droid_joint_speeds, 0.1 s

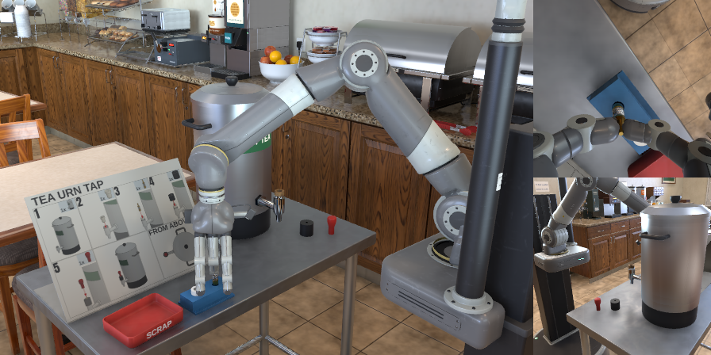R joints -20 36 31 96 -33 64 -108, 462 399 76, -8 4 -100, -82 56 9, 1, tips 0 -15 157, 30 100 175, 0 9 159, -30 99 175. Torso joints 673. Camera -553 1044 759, 73 -58 -35, -62 -78 0

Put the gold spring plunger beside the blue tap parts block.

[-0.01, 0.03, -0.01, 0.02, 0.00, -0.06, 0.03, 1.00, 0.000, 0.000, 0.000, 0.000, 0.000, 0.000, 0.000, 0.000, 0.000, 0.000, 0.000, 0.000, 0.000]
